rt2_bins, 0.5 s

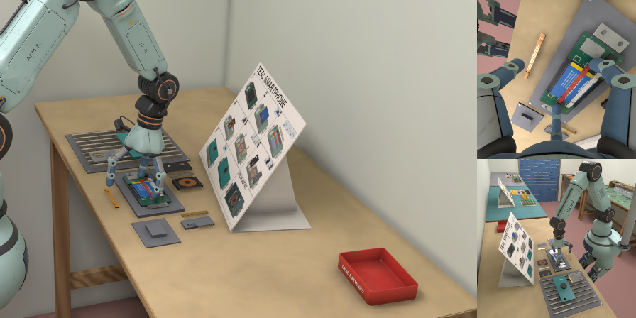R 341 118 36, -20 0 -98, 98 -1 -20, 111, tips 0 -63 147, 55 32 147, -55 32 147. Base. Camera -189 -1517 907, 40 82 -42, 91 -41 7

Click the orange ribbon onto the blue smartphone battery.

0 91 127 142 128 128 128 57 128 128 128 128 128 128 129 128 128 128 128 128
